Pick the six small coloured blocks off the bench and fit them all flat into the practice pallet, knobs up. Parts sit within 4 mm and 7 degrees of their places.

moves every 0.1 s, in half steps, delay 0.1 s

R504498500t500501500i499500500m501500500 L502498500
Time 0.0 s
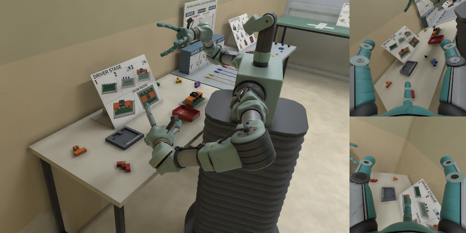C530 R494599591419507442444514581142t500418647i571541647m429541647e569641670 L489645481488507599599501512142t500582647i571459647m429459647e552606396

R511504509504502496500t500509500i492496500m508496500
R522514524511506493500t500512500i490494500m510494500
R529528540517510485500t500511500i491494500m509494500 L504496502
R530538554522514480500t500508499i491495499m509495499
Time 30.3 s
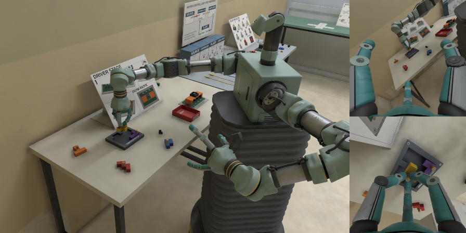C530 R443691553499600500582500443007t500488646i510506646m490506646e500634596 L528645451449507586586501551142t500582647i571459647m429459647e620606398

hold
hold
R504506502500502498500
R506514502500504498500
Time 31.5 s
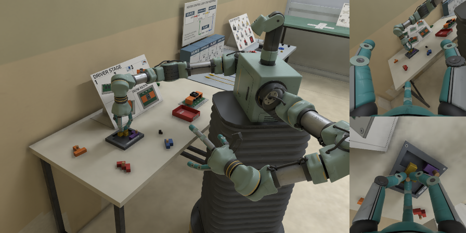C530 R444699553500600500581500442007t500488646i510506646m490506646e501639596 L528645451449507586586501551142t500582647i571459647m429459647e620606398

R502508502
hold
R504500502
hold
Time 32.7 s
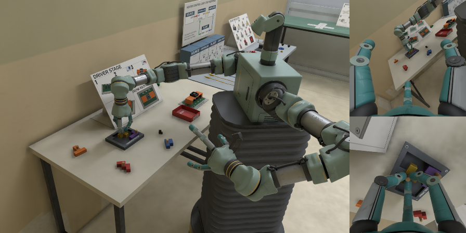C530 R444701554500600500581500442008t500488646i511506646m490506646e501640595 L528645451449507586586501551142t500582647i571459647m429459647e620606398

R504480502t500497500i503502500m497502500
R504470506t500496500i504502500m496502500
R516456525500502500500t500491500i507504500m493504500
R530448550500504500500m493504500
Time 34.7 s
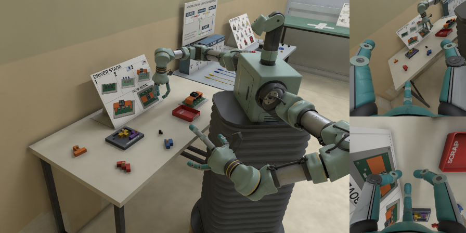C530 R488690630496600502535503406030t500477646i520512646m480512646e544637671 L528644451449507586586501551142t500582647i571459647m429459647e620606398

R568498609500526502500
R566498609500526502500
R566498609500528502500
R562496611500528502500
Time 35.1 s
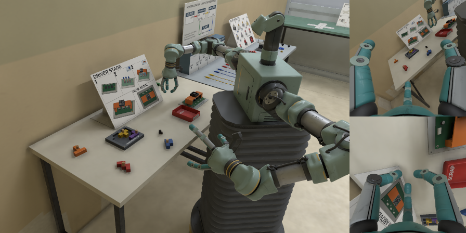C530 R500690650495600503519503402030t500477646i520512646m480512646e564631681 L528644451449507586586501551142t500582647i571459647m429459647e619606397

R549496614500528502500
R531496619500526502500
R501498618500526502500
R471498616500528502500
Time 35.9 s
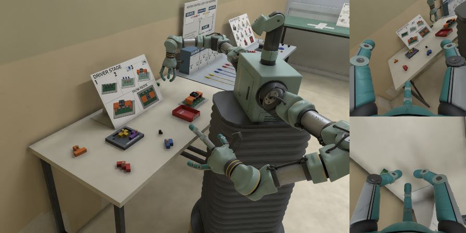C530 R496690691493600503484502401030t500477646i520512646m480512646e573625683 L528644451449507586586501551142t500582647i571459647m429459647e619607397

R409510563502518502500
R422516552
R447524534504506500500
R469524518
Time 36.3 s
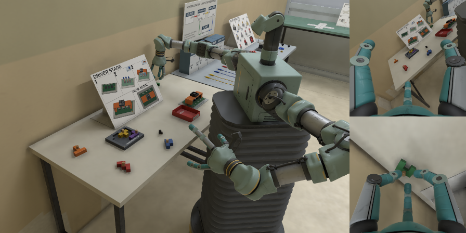C530 R479693703493600503473501404030t500477646i520512646m480512646e548635674 L528644451449507586586501551142t500582647i571459647m429459647e619606397

R487516507
hold
hold
hold
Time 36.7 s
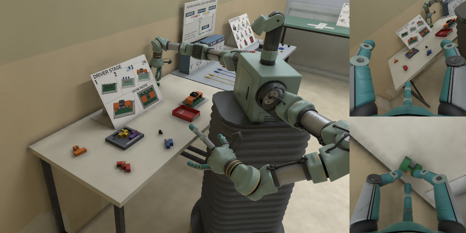C530 R477696705493600504473502404030t500477646i520512646m480512646e545636672 L528644451449507586586501551142t500582647i571459647m429459647e620606397

hold
hold
R500496498
R500496496
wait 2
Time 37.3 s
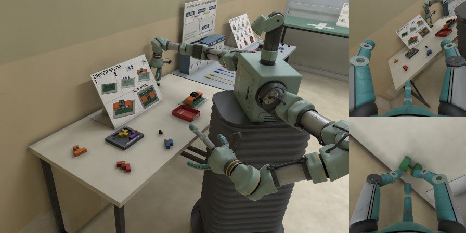C530 R477696704493600505473502404030t500477646i520512646m480512646e545636672 L528644451449507586586501551142t500582647i571459647m429459647e620606397

R502498498
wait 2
R500514500
R498530500
R498534500
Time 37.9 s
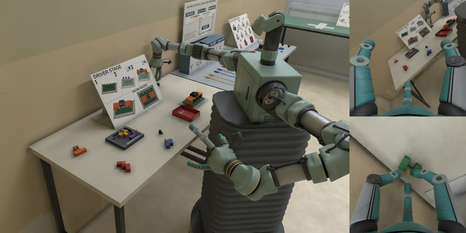C530 R477696704493600505473502404030t500477646i520512646m480512646e545637672 L528644451449507586586501551142t500582647i571459647m429459647e620606397

R500524500
hold
hold
hold
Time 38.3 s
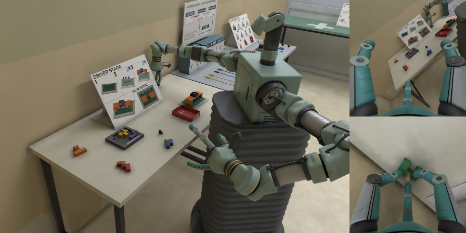C530 R476702704493600504473502404030t500477646i520512646m480512646e544639670 L528644451449507586586501551142t500582647i571459647m429459647e620606397

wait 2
Rt500508500i493496500m506496500
Rt500512500i490494500m509494500
Rm509494500
Rt500503499i496497498m505497498
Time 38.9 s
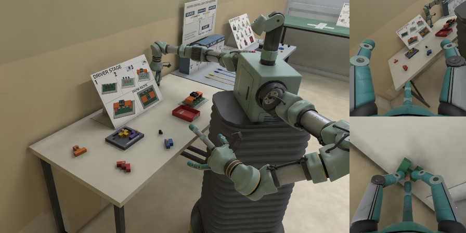C530 R476702704493600505473502404015t500486647i514508647m486508647e544639670 L528644451449507586586501551142t500582647i571459647m429459647e620606397

Rt500502500i498499500m502499500
Rt500502499i497499499m502499499
Rt500506498i493496497m507497497
Rt500507497i492495496m509495496
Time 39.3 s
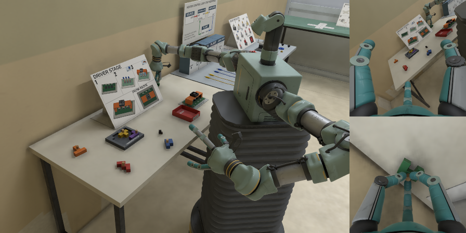C530 R476702704493600505473502404009t500488646i511506646m488507646e544639670 L528644451449507586586501551142t500582647i571459647m429459647e620606397

R502490500
R502474500
R508450495498498500500m507496496
R519428485500494500500i492496496
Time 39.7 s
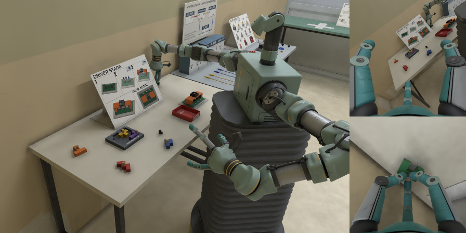C530 R476699704493600504473502404007t500489646i511506646m489506646e544638671 L528644451449507586586501551142t500582647i571459647m429459647e620606397

R542424471500482500500
R568440455502466498500
R584460444502448496500
R589478439504434494500
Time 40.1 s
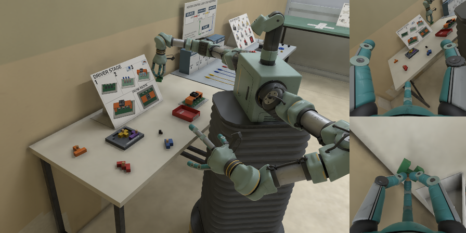C530 R484688698492600504487503401007t500489646i510506646m489506646e555632677 L528644451449507586586501551142t500582647i571459647m429459647e620606397

R585490438504426494500
R581496438505420492500
R573498433503420492500
R564498427502420494500
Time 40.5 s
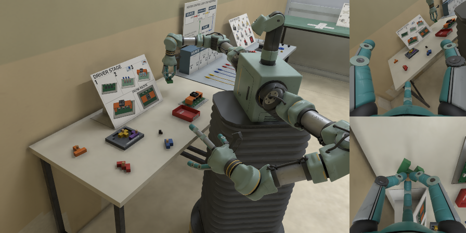C530 R500686687494600505534507406007t500489646i510506646m489506646e572625683 L528644451449507586586501551142t500582647i571459647m429459647e619606397

R550498418502420494500
R531498410502420494500
R511498407503422492500
R489498407503422492500
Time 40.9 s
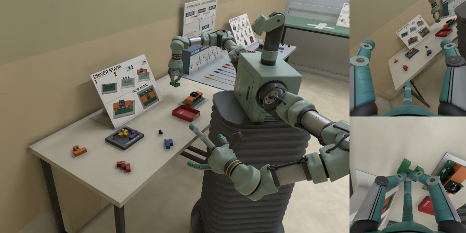C530 R508686672495600505576507436007t500489646i510506646m489506646e580620684 L528644451449507586586501551142t500582647i571459647m429459647e619606397

R475498408503422492500
R463498411500422494500
R457496412500422494500e421540480
R452496414500420494500
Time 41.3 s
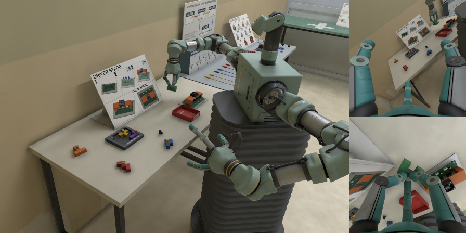C530 R503686655497600505598503481007t500489646i510506646m489506646e570627683 L528645451449507586586501551142t500582647i571459647m429459647e619607397

R452496416502420494500
R452498416500420494500
R454498416500422494500
R452496416500422494500
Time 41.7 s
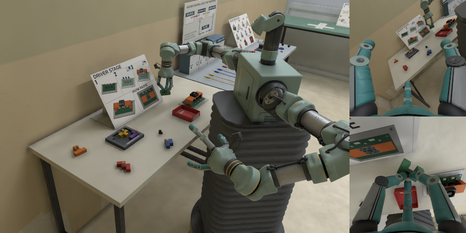C530 R494686639499600504595499532007t500489646i510506646m489506646e555632677 L528644451449507586586501551142t500582647i571459647m429459647e619606397

R454496416500422494500
R452496416500420496500
R454498416500420496500
R452498416498420494500
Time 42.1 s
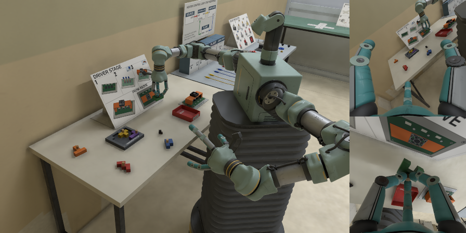C530 R485685623501600505567496574007t500489646i510506646m489506646e539634668 L528644451449507586586501551142t500582647i571459647m429459647e619606397

R454498416498422494500
R452496416498422494500
R454496416498422496500
R454496416498420496500
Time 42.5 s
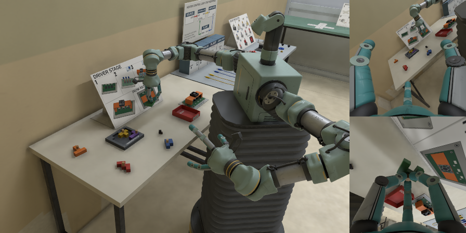C530 R476685607503600505522494597007t500489646i510506646m489506646e525632656 L528644451449507586586501551142t500582647i571459647m429459647e620606397

R454498418496420496500
R454498418496422494500
R452498418496422494500
R452496418496422494500
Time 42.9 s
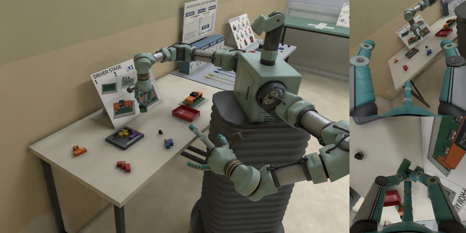C530 R467685592504600505472496596007t500489646i510506646m489506646e514629642 L528645451449507586586501551142t500582647i571459647m429459647e620606397

R452496416496420496500e453486404
R451498410496422496500e454492390
R449502408496430496500
R449506410496448496500
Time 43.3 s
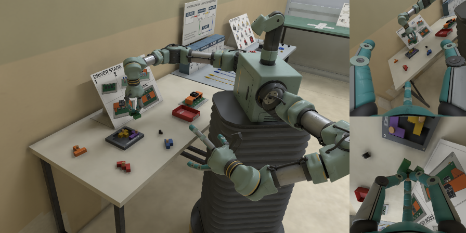C530 R458685575506600505429500570007t500489646i510506646m489506646e505626625 L528644451449507586586501551142t500582647i571459647m429459647e620606397

R458514425498466498500
R470518448498482500500
R484516473
R495510492500498502500
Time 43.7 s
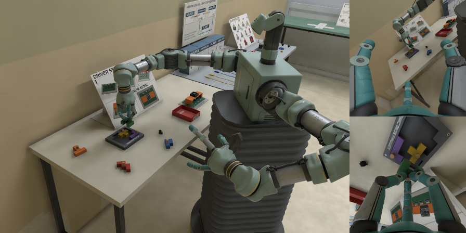C530 R450689561507600506416503554007t500489646i510506646m489506646e500625605 L528645451449507586586501551142t500582647i571459647m429459647e619606397

hold
hold
R504498500
hold
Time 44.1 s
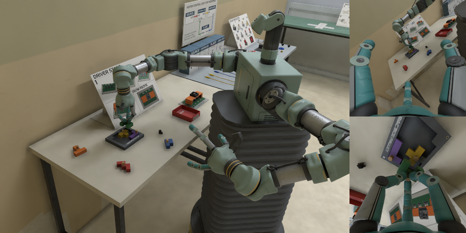C530 R450690561506600506415502553007t500489646i510506646m489506646e500626603 L528644451449507586586501551142t500582647i571459647m429459647e619605397

R504500500498502500500
R504506502496506502500
R504516502496510504500
R504526502
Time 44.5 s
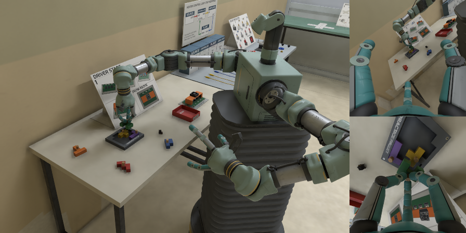C530 R450690560506600504417502555007t500489646i510506646m489506646e500627603 L528645451449507586586501551142t500582647i571459647m429459647e619605397

R504528502498504502500
R502522502
R504518502
R502516502
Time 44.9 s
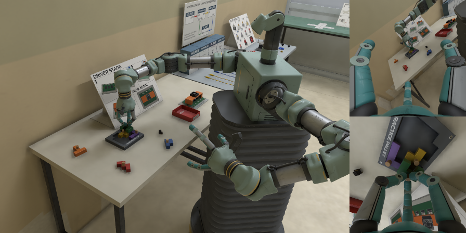C530 R450696560505600503418502557007t500489646i510506646m489506646e501631605 L528645451449507586586501551142t500582647i571459647m429459647e619605397

R504516502
R502520502
R502520500
R502522500
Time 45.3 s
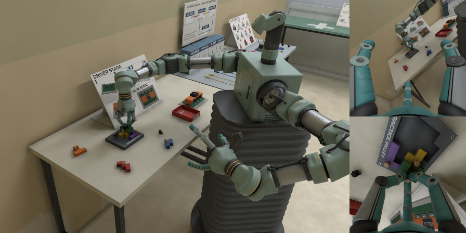C530 R450697560504600503418502557007t500490646i509506645m488506646e501632604 L528644451449507586586501551142t500582647i571459647m429459647e619606397

R502522502
hold
hold
R502512502502498498500
R504502502504496496500
